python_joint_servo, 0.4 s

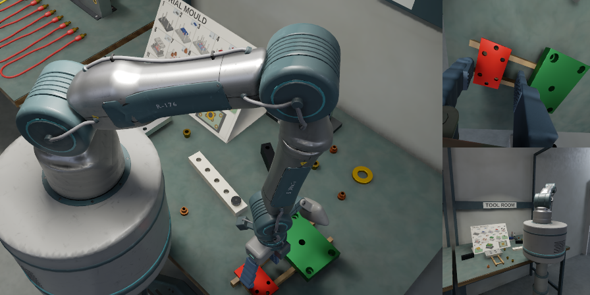R joints 55 64 124 -21 -13 58, 273 -308 64, 11 -1 -99, 99 -3 11, 74. Torso joints 438. Base. Camera -175 -593 1156, 43 44 -79, 71 -70 0
arm.servo_j([0.956, 1.113, 2.166, -0.371, -0.231, 1.013])
arm.gripper.move(0.074)
torso.move(0.438)
base.move(0.000, 0.000, 0.000)

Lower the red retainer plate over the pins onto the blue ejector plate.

arm.servo_j([1.021, 1.127, 2.186, -0.368, -0.265, 1.026])
